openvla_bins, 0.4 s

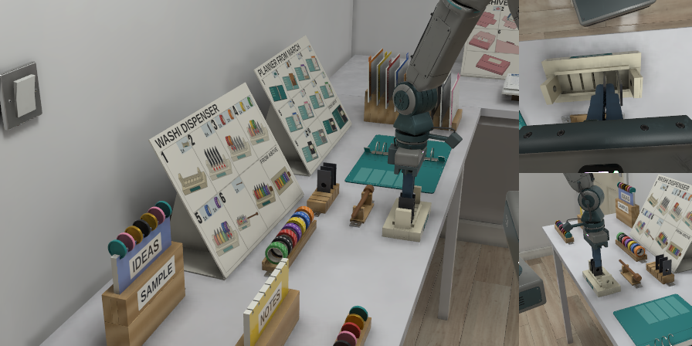R 316 52 1593, 1 92 39, -35 37 -86, 2. Camera 1515, -1 -92 -38

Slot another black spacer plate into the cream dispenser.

128 130 128 130 128 128 30
